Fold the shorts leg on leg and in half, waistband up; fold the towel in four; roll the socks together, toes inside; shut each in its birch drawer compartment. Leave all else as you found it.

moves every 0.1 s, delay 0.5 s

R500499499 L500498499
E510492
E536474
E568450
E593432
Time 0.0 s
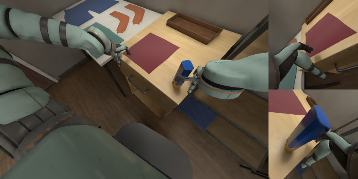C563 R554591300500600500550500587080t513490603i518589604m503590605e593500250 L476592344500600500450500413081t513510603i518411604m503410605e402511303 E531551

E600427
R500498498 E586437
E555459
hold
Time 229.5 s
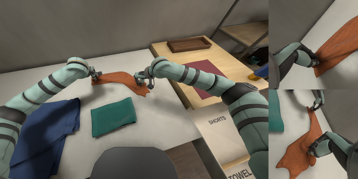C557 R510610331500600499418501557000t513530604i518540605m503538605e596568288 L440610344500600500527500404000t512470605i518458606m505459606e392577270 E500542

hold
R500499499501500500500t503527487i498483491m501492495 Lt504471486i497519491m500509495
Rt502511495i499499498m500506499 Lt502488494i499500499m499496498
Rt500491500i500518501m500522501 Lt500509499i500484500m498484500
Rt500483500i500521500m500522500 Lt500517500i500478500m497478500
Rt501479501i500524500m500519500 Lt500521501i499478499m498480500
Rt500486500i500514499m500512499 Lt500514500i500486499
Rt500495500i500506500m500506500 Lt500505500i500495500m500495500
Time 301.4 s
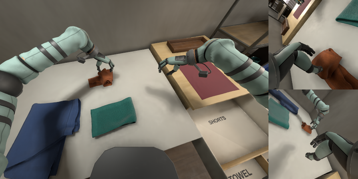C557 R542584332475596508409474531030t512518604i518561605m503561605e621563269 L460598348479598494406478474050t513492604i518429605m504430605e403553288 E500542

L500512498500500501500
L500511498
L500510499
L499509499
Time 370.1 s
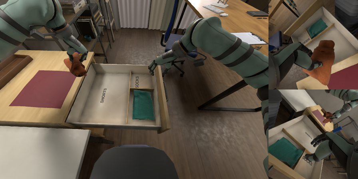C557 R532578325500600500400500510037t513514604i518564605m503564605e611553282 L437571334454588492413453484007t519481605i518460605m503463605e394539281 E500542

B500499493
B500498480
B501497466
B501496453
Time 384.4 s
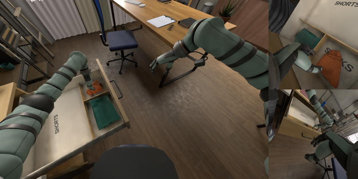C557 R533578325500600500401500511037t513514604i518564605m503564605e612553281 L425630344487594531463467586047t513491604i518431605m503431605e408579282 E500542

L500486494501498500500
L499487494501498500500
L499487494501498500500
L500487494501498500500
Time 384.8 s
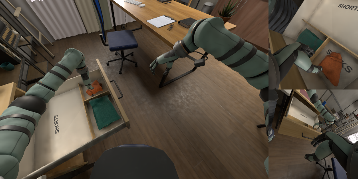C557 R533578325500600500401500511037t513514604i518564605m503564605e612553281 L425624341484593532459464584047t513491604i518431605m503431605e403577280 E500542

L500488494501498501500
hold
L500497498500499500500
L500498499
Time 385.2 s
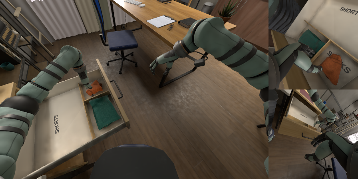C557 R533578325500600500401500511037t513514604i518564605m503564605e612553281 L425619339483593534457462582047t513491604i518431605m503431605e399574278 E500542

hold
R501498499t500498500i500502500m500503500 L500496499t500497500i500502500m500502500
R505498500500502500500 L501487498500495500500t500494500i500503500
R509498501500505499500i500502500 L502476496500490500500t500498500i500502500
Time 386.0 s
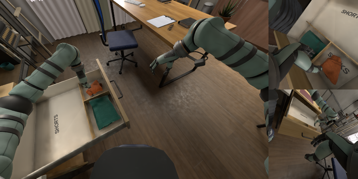C557 R534578325500600500401500512040t513513604i518565605m503566605e612553281 L425614338480592533453461579044t513489604i518432605m503432605e397571277 E500542

R511498502500506499500 L504474497500487499500
R511498501499505499500 L505475496500487499500e500489503
R512498501499506499500 L506477496499486500500
R512498502500506499500 L506479496499486500500
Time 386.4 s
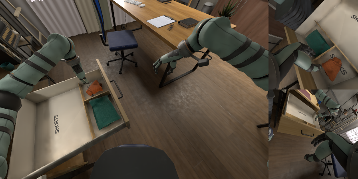C557 R538578326502600498402502521042t513512604i518566605m503567605e615551279 L426602336475592529438462569040t513486604i518434605m503433605e393563278 E500542

R512498502500506499500 L506482495500486499500
R513498502499506499500 L507485495500486499500
R512498501499506499500 L508488495500485499500
R513498502499507499500 L510489496500485499500
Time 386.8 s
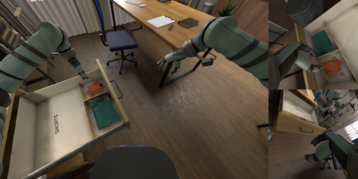C557 R543578327503600497405503529042t513512604i518566605m503567605e618550276 L428592335470593522425462554042t513488604i518434605m503433605e392557278 E500542

R513498502499507499500 L512490497500485499500
R513498502500507499500 L514490497500484499500
R514498502500507499500 L517490498500484499500
R514498502499507499500 L519491498500484498500
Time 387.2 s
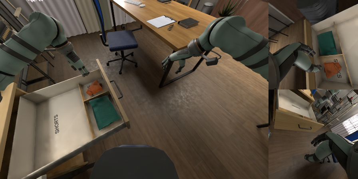C557 R549578329504600496408505538042t513512604i518566605m503567605e620548273 L431585333466593515415463537042t513488604i518434605m503433605e390552278 E500542

R514498502499507499500 L522492498500483498500
R514498502499507499500 L523492499500483499500
R515498502499507498500 L525492499500483499500
R515498502499507498500 L526493499500483498500
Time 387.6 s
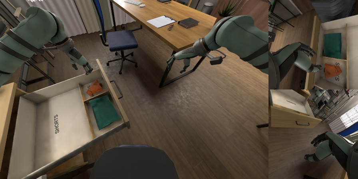C557 R555578330505600495412507548042t513512604i518566605m503567605e623546270 L438581332465593506408464515042t513488604i518434605m503433605e391550278 E500542

R514498503499508499500 L527493500501483498500
R514498503499508499500 L528494500501483498500
R514498502500507499500 L529495499500483498500
R514497502500507499500 L529496498500483499500e516500512
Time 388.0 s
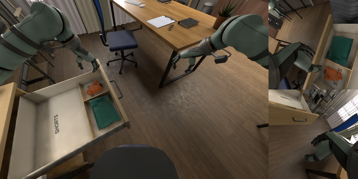C557 R561578331506600492418509557042t513512604i518566605m503567605e625544267 L448579332466594497407466490042t513488604i518434605m503433605e394547281 E500542

R514497502499507498500 L528496498500483499500
R514498502499507498500 L528497497501483498500
R514498502500507499500 L528498497501484499500
R514497502499508499500 L527498496501484499500
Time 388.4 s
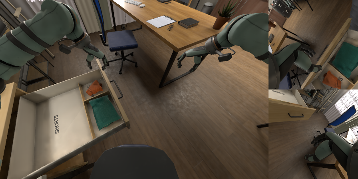C557 R568577333506599490426511566042t513512604i518566605m503567605e626542265 L461577332470595489412468466042t513488604i518434605m503433605e398545285 E500542

R513497502499507499500 L528498495501484499500
R513498502500507499500 L529498495501485499500
R513498502500507498500 L529498495501485499500
R512498502499506498500 L529499495501485499500
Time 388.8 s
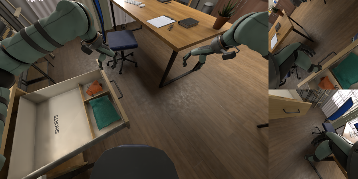C557 R574577334507599488434513574042t513512604i518566605m503567605e627541262 L474576331475595482423469444042t513488604i518434605m503433605e405543290 E500542

R512498502499506499500 L529499494501485499500
R512498502499507499500 L529498494501486499500
R511497501500507499500 L529498494501486499500
R510497501500506499500 L530498494501486499500
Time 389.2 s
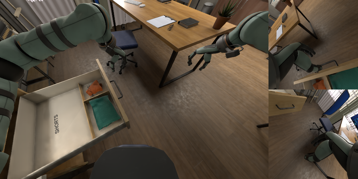C557 R580577336507599486442515580042t513512604i518566605m503567605e628539261 L487576329480595478438470427042t513488604i518434605m503433605e413540294 E500542

R510498501499505499500 L530498493501487499500
R511498502499505499500 L529498493501487499500e530495505
R510497502500506499500 L528498494501487499500
R510497501500506499500 L529498494501488500500
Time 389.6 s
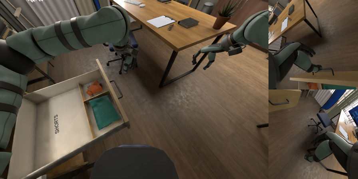C557 R586577337507598484451517585042t513512604i518566605m503567605e629538259 L500576327486596475456471415042t513488604i518434605m503433605e424535298 E500542

R510498501499505499500 L529498493501488500500
R510498501499505499500 L529498492501488499500
R509498501500506499500 L529499493501488499500
R508498501500505499500 L526499494501489499500
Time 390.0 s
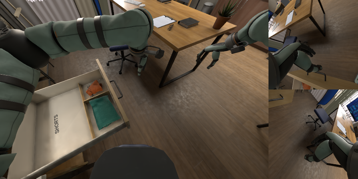C557 R591576338507598482459519589042t513512604i518566605m503567605e629537259 L514575325492596474474473408042t513488604i518434605m503433605e437531300 E500542

R505498500500503499500 L515498495501494499500
L504498497
L499498499
hold
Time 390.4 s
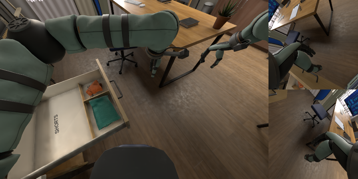C557 R595576339506598481467520592042t513512604i518566605m503567605e629537258 L527576322497596473492473404042t513488604i518434605m503433605e452527299 E500542

hold
hold
R499498499
R498498499 L498498499
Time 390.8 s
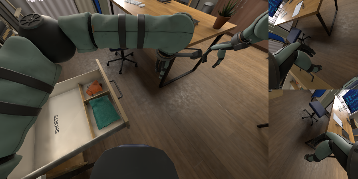C557 R597576339506598481469520593042t513512604i518566605m503567605e629536258 L532575321499597474497474404042t513488604i518434605m503433605e456526298 E500542

hold
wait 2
R499498499 B500500501
B499500507
B498500514
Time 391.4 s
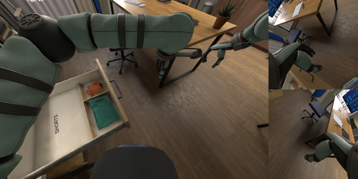C557 R597576339506598481469520593042t513512604i518566605m503567605e629537258 L532575321499597474496474404042t513488604i518434605m503433605e456526298 E500542

B498501522
B497501529
L498499499 B496501536
B495501543
B495502549
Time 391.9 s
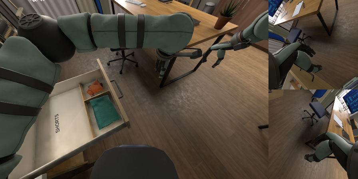C557 R596576339506598481469520593042t513512604i518566605m503567605e628537258 L531575321499597474496474404042t513488604i518434605m503433605e456526298 E500542

B494502555
B493502560
B493501565
B492501570
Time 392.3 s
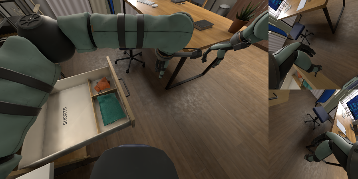C557 R596576339506598481469520593042t513512604i518566605m503567605e629536258 L531575321499597474496474404042t513488604i518434605m503433605e456526298 E500542

B492502573
B492502576
B491502579
B491502581
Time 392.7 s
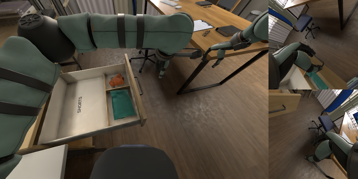C557 R597576339506598480469521593042t513512604i518566605m503567605e629536258 L532575321500597474496474404042t513488604i518434605m503433605e456526298 E500542

B491502582
B491502582
B491502582
B491502581
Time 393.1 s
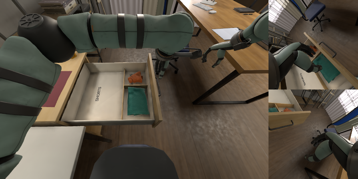C557 R596576339506598480469521593042t513512604i518566605m503567605e629536258 L531575321499597474496474404042t513488604i518434605m503433605e456526298 E500542

B491502579
B492502577
B492502574
B492502571
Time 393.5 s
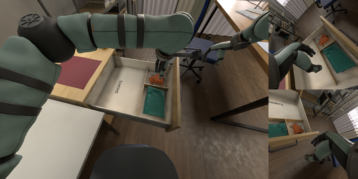C557 R597576339506598480469521593042t513512604i518566605m503567605e629536258 L532575321499597474496474404042t513488604i518434605m503433605e456526298 E500542

B492502566
B493502561
B494501556
B495501550
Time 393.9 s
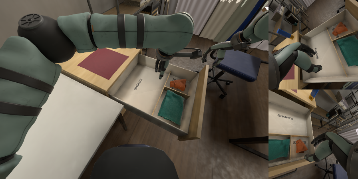C557 R597576339506598480469521593042t513512604i518566605m503567605e629536258 L532575321500597474496474404042t513488604i518434605m503433605e456526298 E500542

B495501544
B496501537
B497501530
B498501523
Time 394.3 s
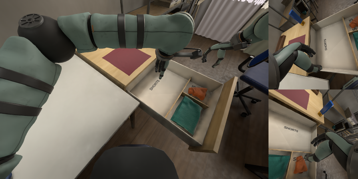C557 R597576339507598481469521593042t513512604i518566605m503567605e629537258 L532575321500597474496474403042t513488604i518434605m503433605e456526298 E500542

B498501516
B499500508
B500500504
B500501505
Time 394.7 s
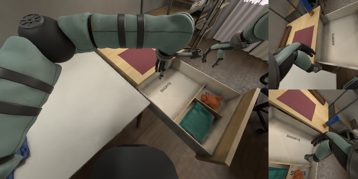C557 R597576339506598481469521593042t513512604i518566605m503567605e629537258 L532575321500597474496474404042t513488604i518434605m503433605e456526298 E500542

B500501511
B501502518
B502503524
B502504529
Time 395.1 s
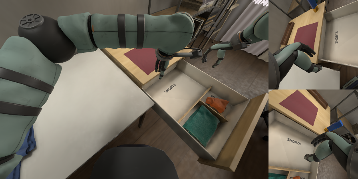C557 R597576339506598481469520593042t513512604i518566605m503567605e629537258 L532575321499597474496474404042t513488604i518434605m503433605e456526298 E500542

B502504535
B502505541
B502505547
B502506552
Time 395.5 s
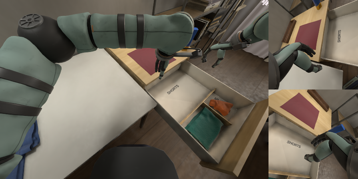C557 R596576339506598481469520593042t513512604i518566605m503567605e628537259 L531575321499597474496474403042t513488604i518434605m503433605e456526299 E500542

B503507556
B503508561
B503508565
B503508568
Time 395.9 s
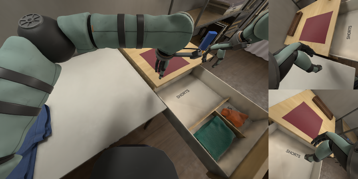C557 R596576339506598481469520593042t513512604i518566605m503567605e628537258 L531575321499597474496474404042t513488604i518434605m503433605e456526298 E500542

B503508571
L499498498 B504509575
B504510578
B504510580
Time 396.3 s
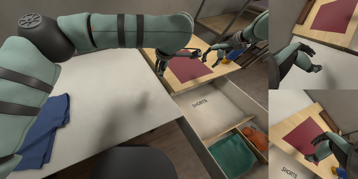C557 R596576339506598480469521593042t513512604i518566605m503567605e629537258 L531576321499597474496474404042t513488604i518434605m503433605e456526298 E500542

B504510581
B504510583
B503510583
B503510583
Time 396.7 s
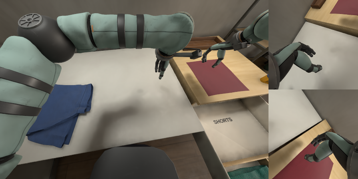C557 R596576339506598480469520593042t513512604i518566605m503567605e628537258 L531575321499597474496474404042t513488604i518434605m503433605e455526298 E500542

B504510584
B504510584
B504510582
B504510580
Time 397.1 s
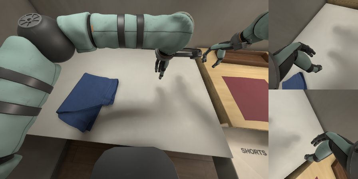C558 R596576339506598480469521593042t513512604i518566605m503567605e629536258 L531575321499597474496474404042t513488604i518434605m503433605e456526298 E500542

B503509578
B503509576
B504509574
B504509570
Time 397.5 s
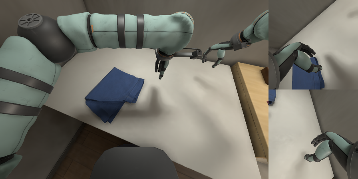C557 R597576339506598480469521593042t513512604i518566605m503567605e629536258 L531575321499597474496474404042t513488604i518434605m503433605e456526298 E500542

B503508566
B503507562
B503507559
R500498498500500500500 B502507554
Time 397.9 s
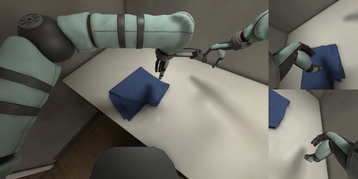C557 R597576339506598481469520593042t513512604i518566605m503567605e629536258 L532575321499597474496474403042t513488604i518434605m503433605e456526298 E500542

B502506548
B502505543
B502504539
B502504533
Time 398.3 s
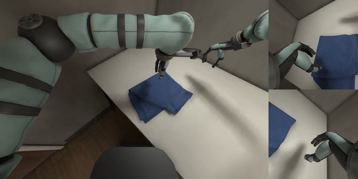C557 R597576339506598480469521593042t513512604i518566605m503567605e629536258 L532575321499597474496474404042t513488604i518434605m503433605e456526298 E500542

R499498499 B501503527
B501502520
B501502514
B501501509
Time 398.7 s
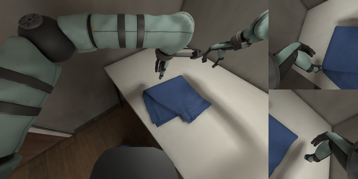C557 R597576339506598480469521593042t513512604i518566605m503567605e629536258 L532575321500597474496474404042t513488604i518434605m503433605e456526298 E500542

hold
hold
hold
hold
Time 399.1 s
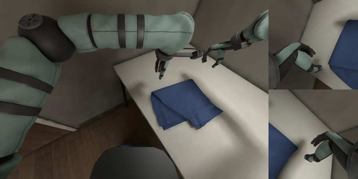C557 R597576339506598480469521593042t513512604i518566605m503567605e629537258 L532575321499597474496474404042t513488604i518434605m503433605e456526298 E500542

hold
hold
hold
B499501497
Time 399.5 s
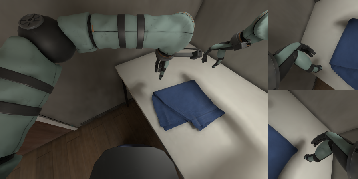C557 R597576339506598480469521593042t513512604i518566605m503567605e629537258 L532575321499597474496474404042t513488604i518434605m503433605e456526298 E500542

B492503486
B482508469
B475511457
B474511456
B480509466
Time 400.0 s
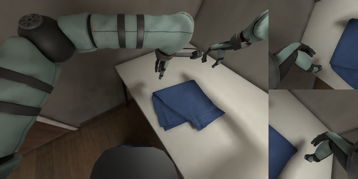C557 R596576339506598480469521593042t513512604i518566605m503567605e629537258 L531575321499597474496474404042t513488604i518434605m503433605e456526298 E500542

B490505482
hold
hold
hold
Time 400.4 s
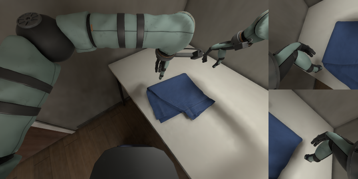C557 R596575339506598481469520593042t513512604i518566605m503567605e629536259 L531575321499597475496475403042t513488604i518434605m503433605e456525299 E500542

hold
hold
hold
hold
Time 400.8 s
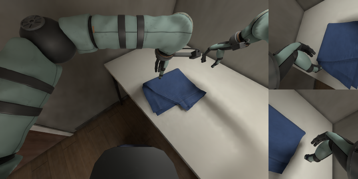C558 R597577340506598480469521593042t513512604i518566605m503567605e629537259 L532576322499596473496473404042t513488604i518434605m503433605e456526298 E500542

hold
hold
R498498487502499501500t500498500i500502500m500501500
R497499475504497502500
